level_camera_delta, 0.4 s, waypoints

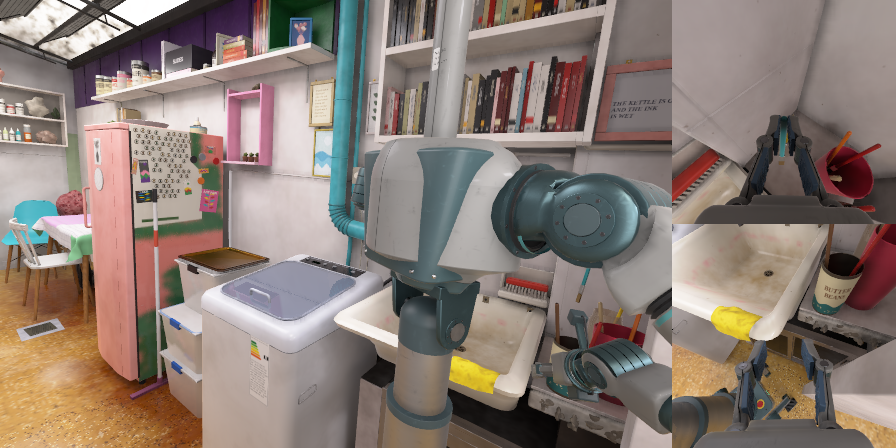R 469 382 612, 18 57 80, 98 0 -22, 45. L 788 182 967, 88 48 -1, 0 -2 -100, 9. Base. Camera 539, 1 16 99, 100 -6 0

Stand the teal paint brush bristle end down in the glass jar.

R500500499500500500500 L577479480501500497491 B500500500
